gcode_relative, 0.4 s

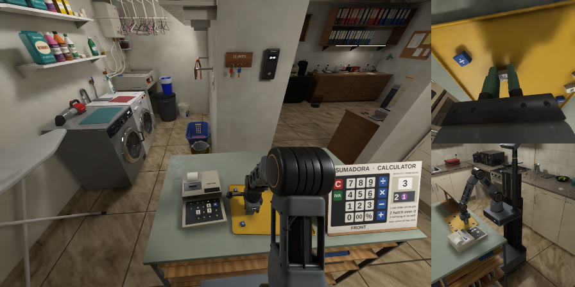R 424 -36 26, -1 0 -100, 100 -5 -1, 18. Base. Camera 28 159 702, 82 -7 -57, -9 -100 0

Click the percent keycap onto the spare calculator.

G91 G1 X-6.2 Y40.5 Z37.9 A0.2 B-0.1 C20.7 S0.0
